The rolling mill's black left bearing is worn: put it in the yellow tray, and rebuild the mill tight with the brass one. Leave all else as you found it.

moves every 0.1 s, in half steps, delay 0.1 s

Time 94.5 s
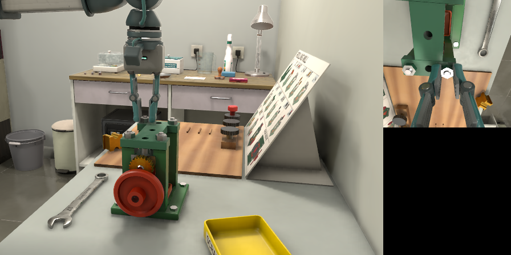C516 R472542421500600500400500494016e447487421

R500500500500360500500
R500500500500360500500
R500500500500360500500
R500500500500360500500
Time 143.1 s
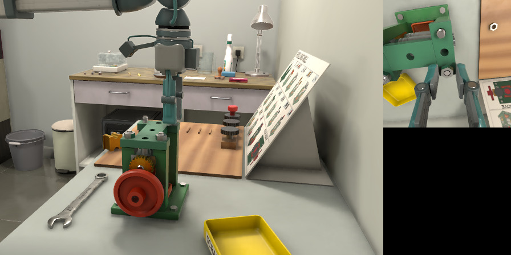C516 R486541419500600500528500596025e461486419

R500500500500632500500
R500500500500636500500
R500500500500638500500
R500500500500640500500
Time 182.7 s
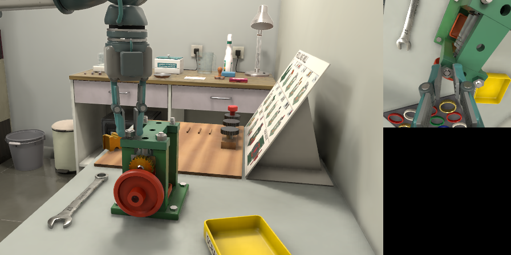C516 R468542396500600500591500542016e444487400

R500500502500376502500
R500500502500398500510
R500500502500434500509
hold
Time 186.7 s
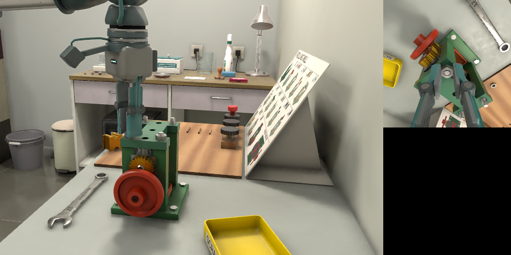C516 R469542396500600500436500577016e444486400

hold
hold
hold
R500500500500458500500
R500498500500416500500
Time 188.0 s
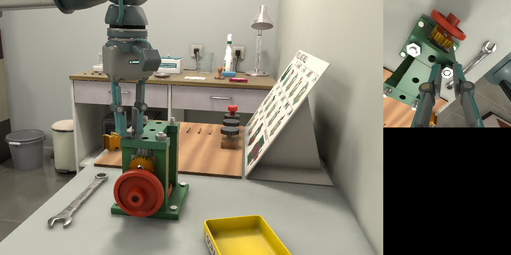C516 R468542396500600500421500439016e444486400

R502498500500360500500
R502498500500360500500
R502498500500360500500
R502498500500362500500
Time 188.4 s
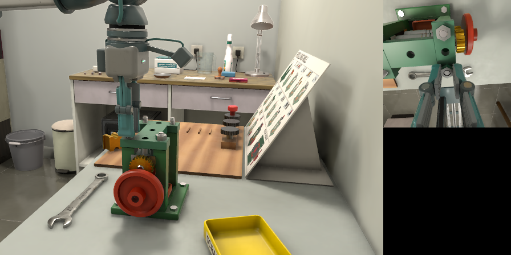C516 R468541396500600500492500400016e444486400

R502498502500362500500
R502498502500360500500
R502498502500360500500
R502498502500360500500
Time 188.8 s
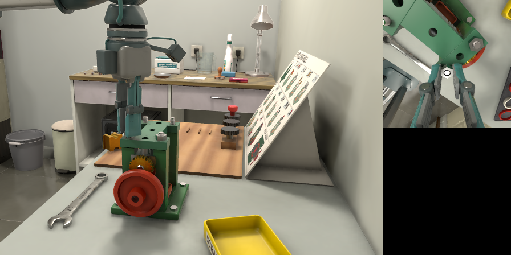C516 R468541396500600500568500427016e444486400

R500498502500360500500
R500498502500360500500
R500498502500360500500
R500498502500360500500
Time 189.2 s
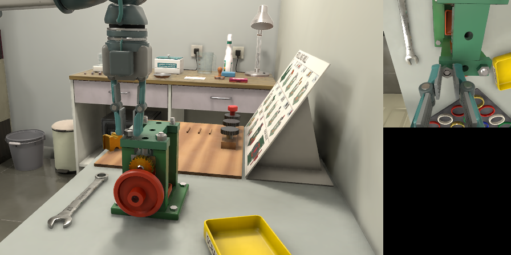C516 R468541396500600500600500501016e444486400

R500498502500360500500
R500498502500364502500
R500498502500378502500
R500498502500398502510
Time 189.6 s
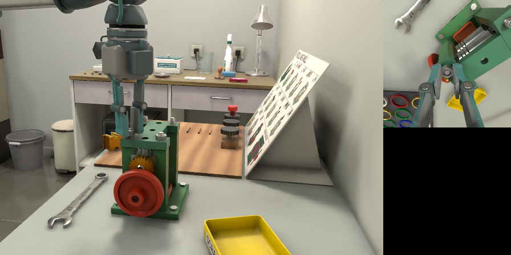C516 R469541396500600500567500574016e444486400

R500498502500434500509
R500500502500466500500
hold
R500500498500504500500
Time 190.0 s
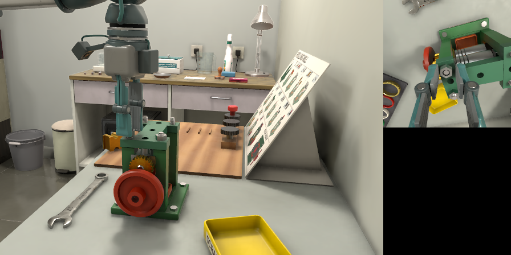C516 R469541397500600500534500594025e444486400

R500500498500542500500
R500500500500584500500
R500500500500616500500
R500500500500630500500
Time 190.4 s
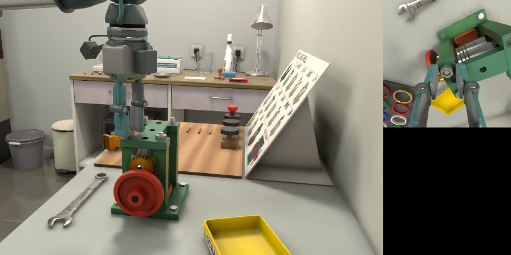C516 R469541396500600500560500580025e444486400

R500500500500636500500
R500500500500640500500
R500500500500640500500
R500500500500640500500
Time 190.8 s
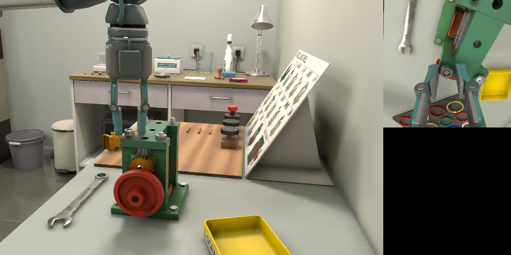C516 R469541396500600500599500511025e444486400

R500500500500640500500
R500500500500640500500
R500500500500638500500
R500500500500638500500
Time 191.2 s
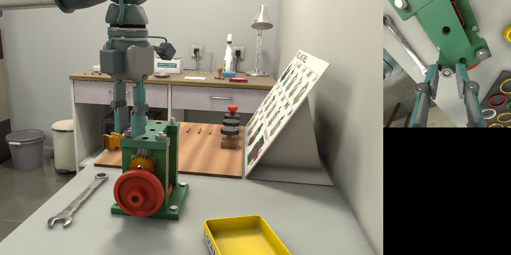C516 R469541396500600500575500434025e444486400

R500500500500640500500
R500500500500640500500
R500500500500640500500
R500500500500640500500
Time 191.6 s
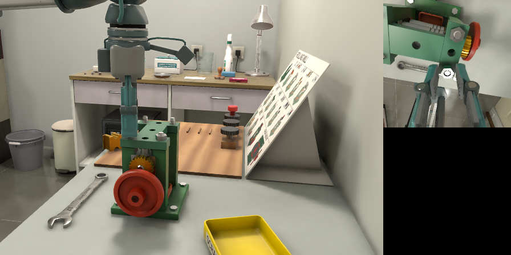C516 R469541396500600500501500400025e444486400

R500500500500640500500
R500500500500640500500
R500500500500638500500
R500500500500638500500
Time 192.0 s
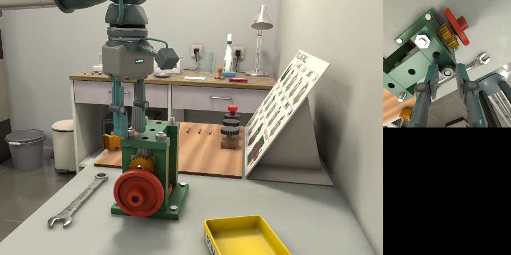C516 R469541396500600500427500432025e444486400

R500500500500638500500
R500500500500640500500
R500500500500640500500
R500500500500638500500
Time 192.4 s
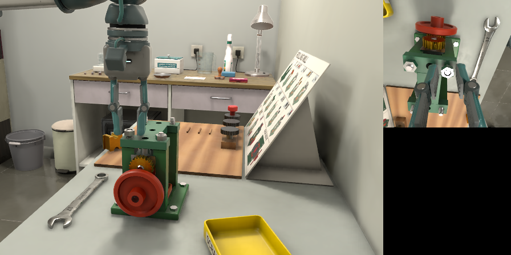C516 R469541396500600500400500508025e444486400

R500500500500624500500
R500500500500602500500
R500500500500566500500
hold
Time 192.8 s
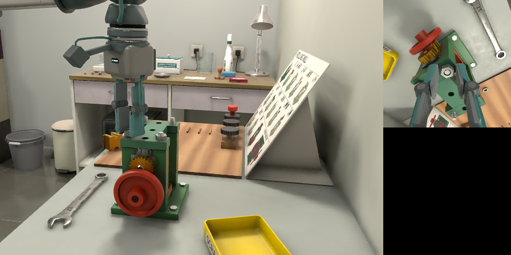C516 R469541396500600500429500571025e444486400

hold
R500500500500502500475
hold
hold
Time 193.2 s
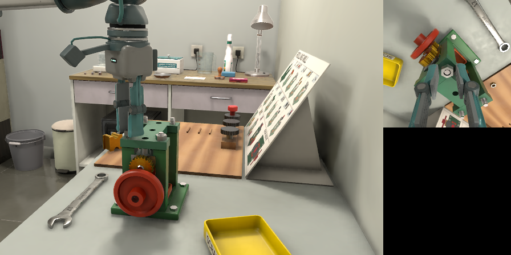C516 R469541396500600500436500577023e444486400

hold
hold
hold
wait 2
R500500500500460500500
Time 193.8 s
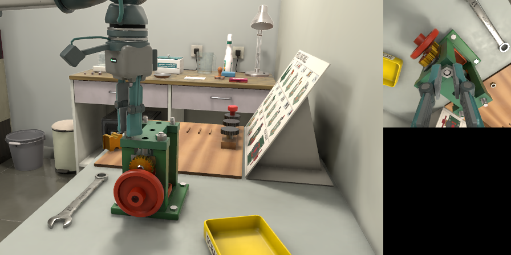C516 R469541396500600500436500577016e444486400

R500500500500420500500
R500500500500386500500
R500500500500374500500
R500500500500368500500
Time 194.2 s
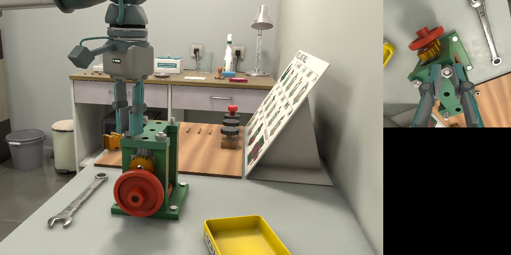C516 R469541396500600500412500548016e444486400

R500500500500366500500
R500500500500366500500
R500500500500366500500
R500500500500368500500
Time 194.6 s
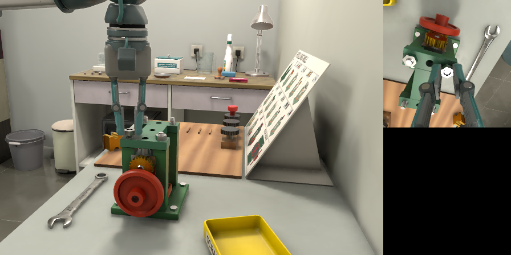C516 R468541396500600500404500471016e444486400

R502500500500368500500
R502500500500366500500
R502500500500366500500
R502500500500366500500
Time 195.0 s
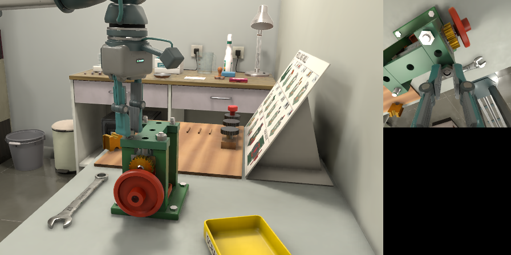C516 R468541396500600500453500412016e444486400

R502500500500366500500
R502500502500366500500
R502500502500366500500
R502500502500366500500
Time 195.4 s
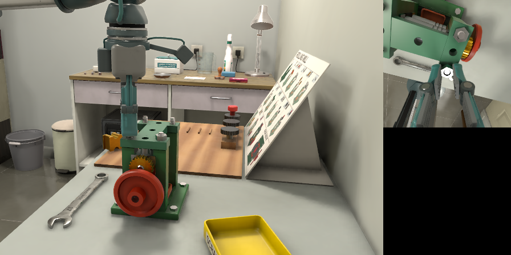C516 R468541396500600500531500405016e444486400

R502500502500366500500
R502500502502366500500
R500500502502368500500
R500500502502368500500
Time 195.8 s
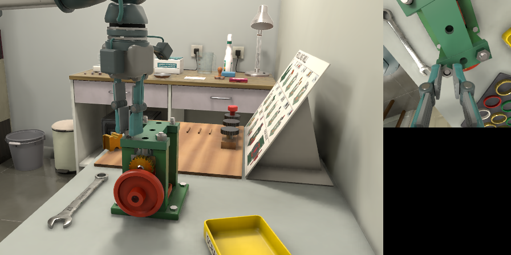C516 R468541396500600500590500456016e444486400

R500500502500366500500
R500500502500366500500
R500500502500368500500
R500500502500382500500
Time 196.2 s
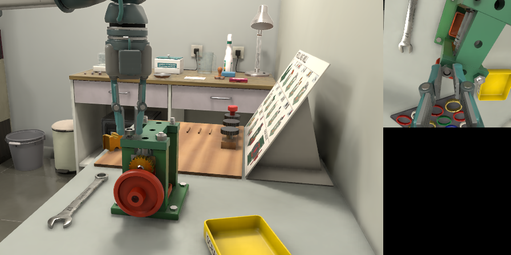C516 R469541396500600499594500534016e444486400

R500498502500402500500
R500496502500436500500
R500494500
R500494500
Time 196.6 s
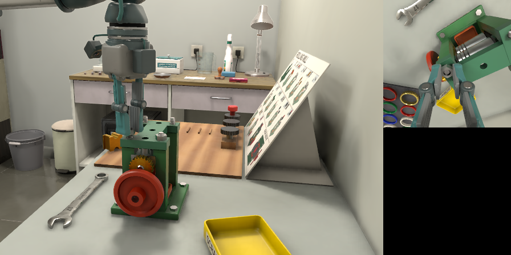C516 R469541396500600499558500582016e444486400

hold
hold
hold
R500484500
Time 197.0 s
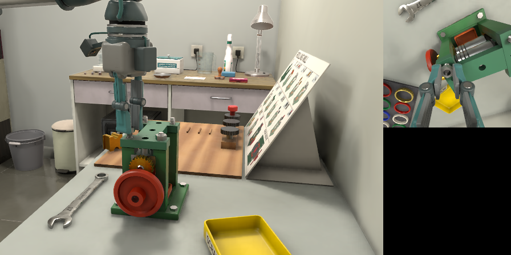C516 R469540396500600500554500584016e444485400

R501468504500504500500
R507454517500524500500
R515454534500550500500
R527470554500580500500
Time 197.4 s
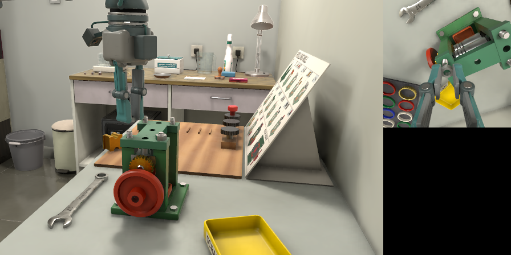C516 R469535398500600500560500580016e444481401

R534488569500604500500
R538504580502620500500
R541510586502628500500
R541510588502632500500
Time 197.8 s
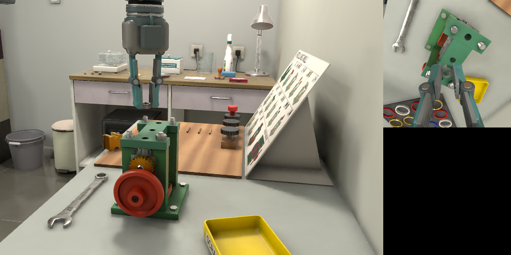C516 R475532410500600500595500530016e449478410

R541512588500634500500
R541518588500634500500
R541528588500634500500
R539550584502628500500
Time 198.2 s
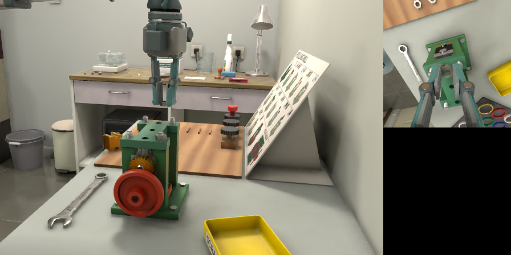C516 R482535425500600499588500453016e457480423

R538574578502620500500
R534596573502610500500
R531606567500602500500
R528612562500594500500
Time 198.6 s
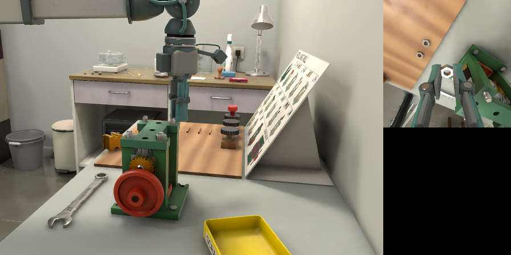C516 R489548439500600500536500407016e463490435

R525610554500584500500
R518600541500562498500
R511588526500540498500
R506570511500520500500
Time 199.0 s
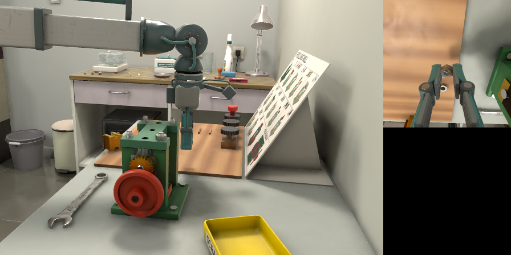C516 R493567447500600500491500400016e468506444

R503552504
R500530502
hold
hold
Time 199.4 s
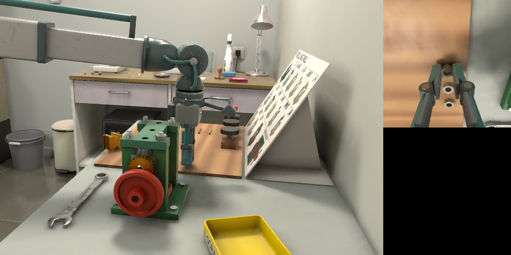C516 R493575448500600500485500401016e469515445

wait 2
R500500500
R500504500
R498508500
R498510500
R498508500
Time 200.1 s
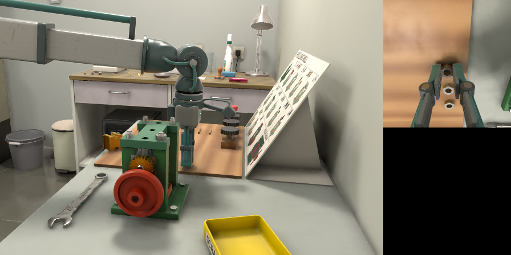C516 R493576448500600500485500401016e469516445

hold
hold
R500504500500500500511
hold
hold
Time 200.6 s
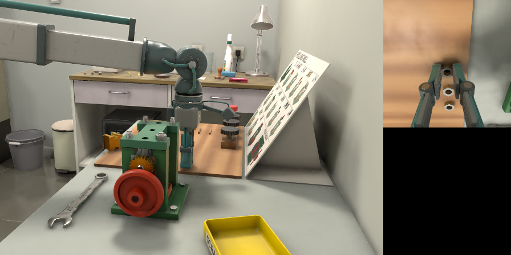C516 R493577449500600500485500401016e469517445

hold
hold
hold
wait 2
R500486502
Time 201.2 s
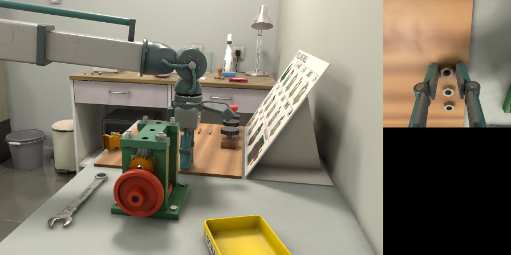C516 R493577448500600500485500401027e468517445

R500466500500502500500
R498438492500508500500
R497414482500518500500
R494398469500534500500
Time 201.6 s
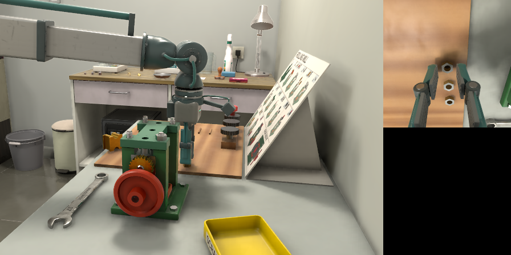C516 R493572448500600500484500401027e468513445

R492388457500548500500
R490386447500558500500
R489386443500562500500
R488394439500568500500
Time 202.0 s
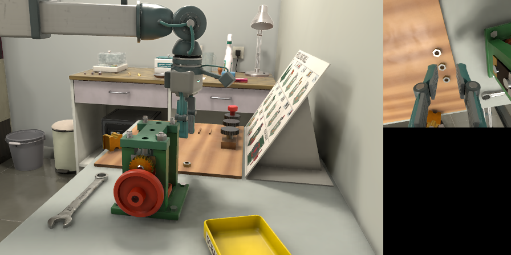C516 R492554442500600500460500408027e467497439

R487406431500576500500
R484434416500592500500
R481462402500608500500
R479484390500620500500
